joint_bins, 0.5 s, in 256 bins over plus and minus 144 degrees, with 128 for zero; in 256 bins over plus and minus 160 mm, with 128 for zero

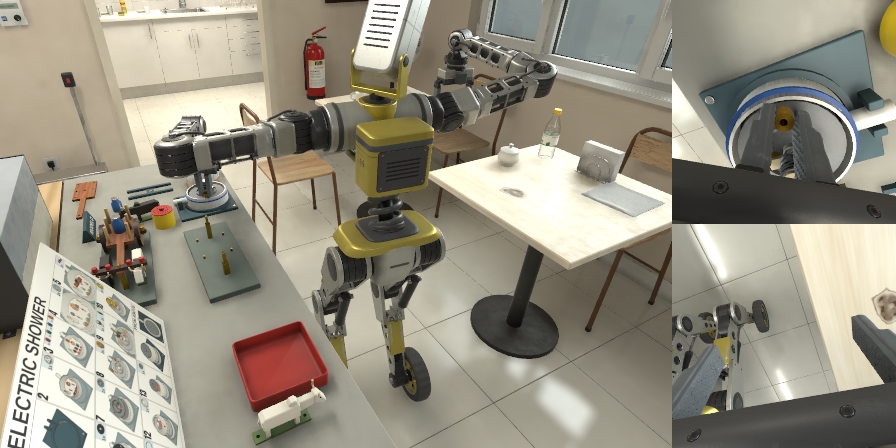R joints 31 104 -9 119 -67 104 -154, 287 -404 241, 0 0 -100, 0 -100 0, 110. L joints 84 107 -91 121 88 -84 167, 266 463 69, 0 0 -100, 46 89 0, 16. Torso joints 390. Base. Camera -966 478 697, 79 -28 -54, -34 -94 -1

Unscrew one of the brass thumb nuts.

128 128 128 128 128 128 128 255 128 128 128 128 128 128 82 73 128 128 128 128
